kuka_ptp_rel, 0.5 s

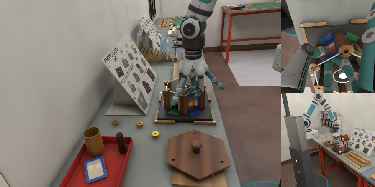R joints 42 26 131 0 23 36, 348 -256 107, 0 0 -100, 21 -98 0, 19, tips 0 -17 146, 109 -35 133, 11 14 146, -11 14 147, -108 -35 133. Torso joints 749. Base. Camera 608 387 502, -8 -87 -48, -98 15 -12

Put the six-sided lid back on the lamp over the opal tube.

PTP_REL {A1 0.13, A2 -6.32, A3 0.66, A4 0.05, A5 5.67, A6 -0.18}
GRIP(18.7)
SET_little({little_x 0.4, little_y 0.1, little_z 0.3})
